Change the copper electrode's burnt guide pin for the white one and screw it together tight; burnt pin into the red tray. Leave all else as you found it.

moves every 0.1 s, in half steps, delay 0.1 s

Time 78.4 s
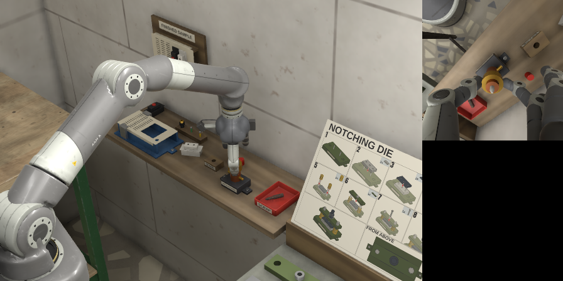C536 R498817666500600500525500597035t500470675i530598675m500528677r470607671e434707603

R501498499500606500500
R500498500500606500500t500516495i500498501m500476492
R500498500500608500500m500477492
R499498499500608500500t500515495
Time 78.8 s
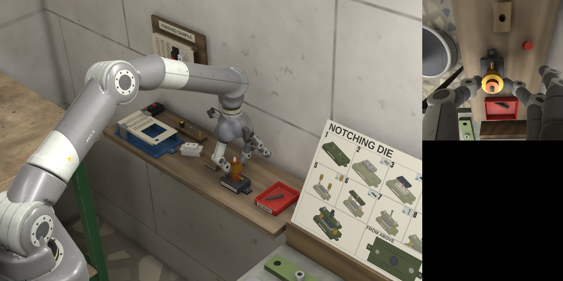C536 R498817666500600500588500547035t500470675i530595676m500528677r470603673e429709607

R500498500500606500500
R500498500500606500500
R500498500500606500500
R501498499500608500500e476520521
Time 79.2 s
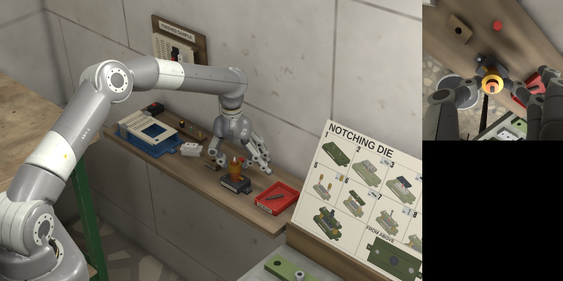C536 R498817666500600500595500468035t500469675i530595677m500528677r470603673e424712611

R500498500500608500500
R500498500500606500500
R500500500500606500500
R500498500500608500500
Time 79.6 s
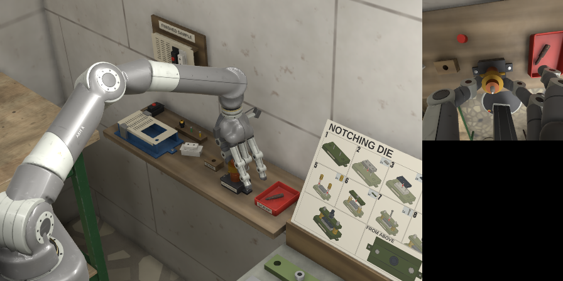C536 R498817666500600500541500409035t500469675i530595677m500528677r470603673e419717615

R500498500500608500500
R500500500500608500500
R500498500500606500500e481530515
R500498500500606500500
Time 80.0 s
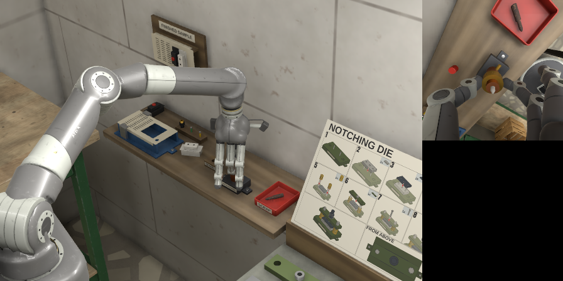C536 R498817666500600500460500408035t500470675i530595677m500528677r470603673e416722618

R500498500500608500500
R500500500500608500500
R501498499500604500500t500511497m500482495r500504498
R500498500500584500500t500504499m500494499r500501499
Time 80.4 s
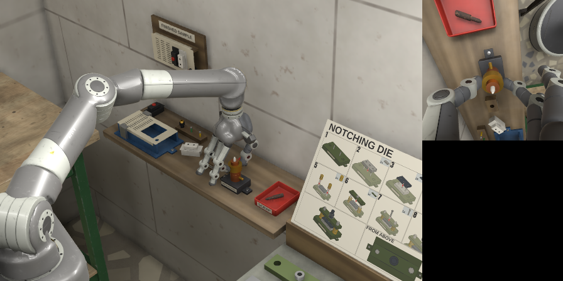C536 R498817666499600500406499466035t500470675i530595677m500528678r470604673e413728620

R500498500501560499500t500499500m500501500r500499500
Rt500498500m500502500r500499501
R500500500500496500500t500497500m500502500r500496502
R501500499500468500500t500496500m500503500
